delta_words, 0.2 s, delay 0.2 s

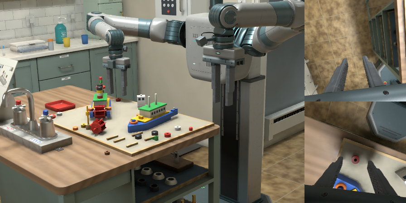R -179 555 2145, 0 100 0, 83 0 -56, 66. L 208 400 1412, 0 100 0, -65 0 76, 40. Base. Camera 611, -1 27 96, 100 3 0

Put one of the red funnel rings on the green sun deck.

R right 1 down 29 near 1 tipaway 0 close 31 L right 0 B500500500
